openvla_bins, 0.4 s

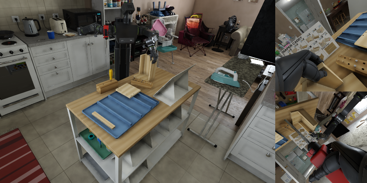R -286 -543 1494, 34 59 -73, 92 -6 38, 31, tips 13 -3 105, 21 44 100, 4 38 100, -12 40 99, -24 48 90. L 142 -286 1537, -17 85 49, -64 -48 60, 8, tips 13 -28 104, 20 -49 105, 5 -49 105, -8 -34 52, -17 -33 47. Base. Camera 1646, 7 -82 -57

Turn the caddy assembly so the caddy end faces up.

128 128 128 128 128 128 52 128 128 128 128 128 128 128 128 128 128 128 128 128 128 128 158 110 146 100 107 155 0 128 128 128 128 129 128 128 128 128 128 128 126 128 127 126 128 128 128
